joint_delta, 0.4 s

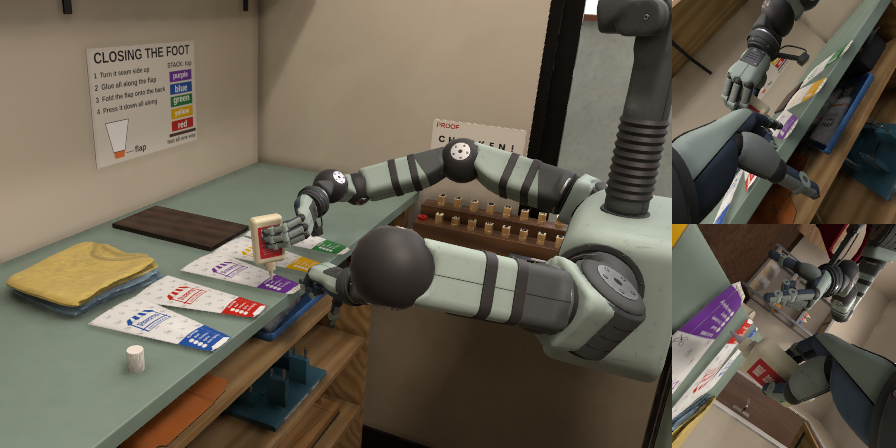R joints 105 9 38 52 -52 -37 -127, 629 79 897, 62 73 -28, -76 65 2, 23, tips 12 18 105, 17 54 106, 3 53 106, -11 53 102. L joints 119 47 49 130 11 47 -59, 519 90 806, 47 -19 -86, -79 35 -51, 60, tips 12 10 103, 13 -88 104, 5 -37 63, -9 -34 55. Torso joints 533. Base. Camera 78 994 1331, 39 -85 -35, -90 -43 4

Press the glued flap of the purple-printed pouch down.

R501497500500501501500485t500515497i500492498m500496499r500499500 L500504499501497499496500t500499500i500499500m500500500r500500500 B500476500
